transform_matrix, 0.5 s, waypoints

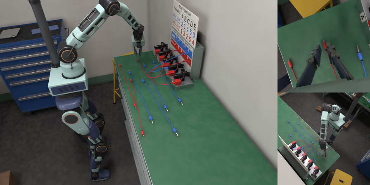R 511 315 926, 2 33 -94, 100 -6 0, 20. Base. Camera 218 -1159 1772, 14 76 -64, 97 -23 -6
matrix: 0.056 0.998 0.016 0.511 0.941 -0.058 0.335 0.315 0.335 -0.004 -0.942 0.926; gripper: 0.020
base: 0.000 0.000 0.000

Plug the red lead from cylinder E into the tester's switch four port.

matrix: 0.019 1.000 0.007 0.513 0.941 -0.020 0.339 0.315 0.339 0.000 -0.941 0.883
